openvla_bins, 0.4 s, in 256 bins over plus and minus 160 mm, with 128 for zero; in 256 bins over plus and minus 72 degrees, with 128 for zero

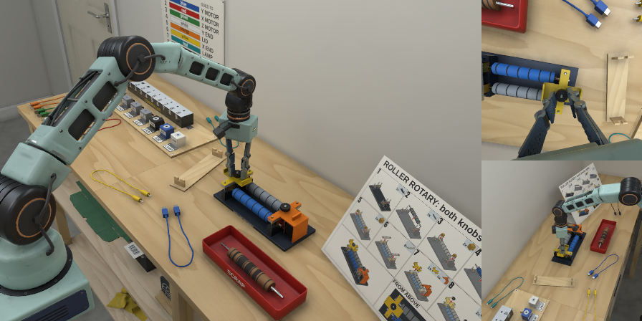R -9 30 1377, -2 83 56, -91 -24 33, 26. Base. Camera 888, 2 -83 -56

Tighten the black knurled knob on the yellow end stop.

128 128 128 128 128 128 73 128 128 128
